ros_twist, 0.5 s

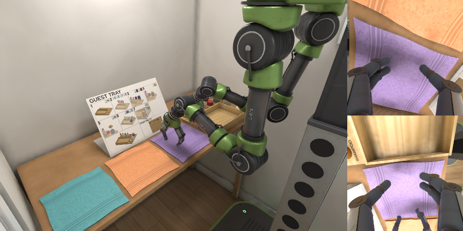R 452 43 80, -1 0 -100, -100 2 1, 61, tips 0 -39 146, 12 38 147, -12 38 147. L 458 214 41, -1 0 -100, 97 25 -1, 61, tips 0 40 145, 12 -39 147, -12 -39 147. Base. Camera -174 798 677, 63 -59 -50, -69 -72 -2

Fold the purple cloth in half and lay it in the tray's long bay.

right_twist: {linear: {x: 0.005, y: 0.013, z: -0.071}, angular: {x: -0.01, y: -0.01, z: 0.03}}
right_gripper: {position: 0.061}
right_thumb: {thumb_x: 0.000, thumb_y: 0.000, thumb_z: 0.000}
right_index: {index_x: 0.000, index_y: 0.000, index_z: 0.000}
right_middle: {middle_x: 0.000, middle_y: 0.000, middle_z: 0.000}
left_twist: {linear: {x: -0.001, y: 0.000, z: -0.015}, angular: {x: 0.00, y: 0.00, z: 0.00}}
left_gripper: {position: 0.061}
left_thumb: {thumb_x: 0.000, thumb_y: 0.000, thumb_z: 0.000}
left_index: {index_x: 0.000, index_y: 0.000, index_z: 0.000}
left_middle: {middle_x: 0.000, middle_y: 0.000, middle_z: 0.000}
cmd_vel: {linear: {x: 0.000, y: 0.000}, angular: {z: 0.000}}
